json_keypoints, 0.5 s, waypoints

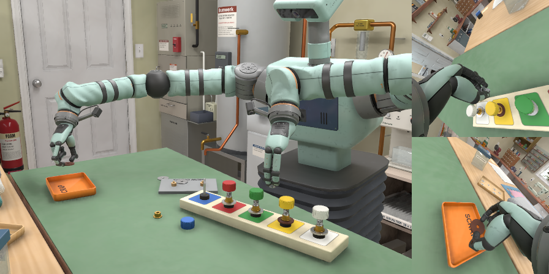R 650 -427 924, -7 17 -98, 92 38 0, 16, tips 13 19 90, 14 58 92, 5 38 52. L 528 154 991, 0 0 -100, -88 -47 0, 5, tips 13 -30 104, 21 -49 105, 5 -47 105. Base. Camera 1191 576 1263, -72 -65 -23, -67 74 0
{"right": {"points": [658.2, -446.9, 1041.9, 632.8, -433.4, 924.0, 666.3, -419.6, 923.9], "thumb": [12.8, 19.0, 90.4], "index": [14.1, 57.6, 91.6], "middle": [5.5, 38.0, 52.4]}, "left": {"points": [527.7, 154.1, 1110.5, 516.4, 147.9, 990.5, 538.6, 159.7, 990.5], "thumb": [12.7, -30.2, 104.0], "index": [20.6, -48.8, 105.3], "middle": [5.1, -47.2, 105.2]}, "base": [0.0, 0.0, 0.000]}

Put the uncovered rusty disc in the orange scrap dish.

{"right": {"points": [658.6, -446.9, 1013.7, 640.6, -431.5, 895.6, 660.1, -423.4, 895.5], "thumb": [12.4, 21.0, 88.8], "index": [14.5, 52.5, 89.9], "middle": [5.5, 38.0, 52.3]}, "left": {"points": [527.4, 154.2, 1110.7, 518.5, 149.2, 990.7, 536.1, 158.6, 990.7], "thumb": [13.3, -36.1, 102.1], "index": [19.1, -44.5, 103.6], "middle": [5.6, -45.1, 104.2]}, "base": [0.0, -0.2, 0.000]}
